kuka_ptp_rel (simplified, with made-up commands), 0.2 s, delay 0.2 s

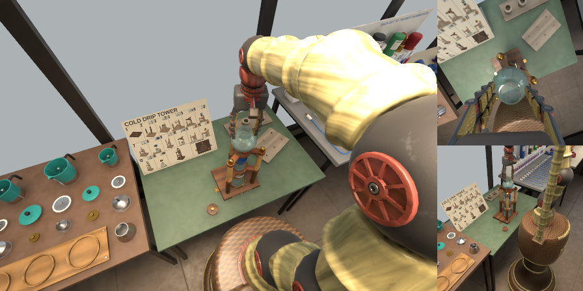R joints 14 -17 24 109 0 64 7, 413 -93 421, -1 0 -100, -36 -93 0, 64. Torso joints 241. Base. Head -23 55. Camera 41 163 961, 53 -22 -82, -39 -92 0

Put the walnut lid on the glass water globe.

PTP_REL {A1 0.17, A2 0.14, A3 0.06, A4 -0.06, A5 0.00, A6 -0.14, A7 -0.17}
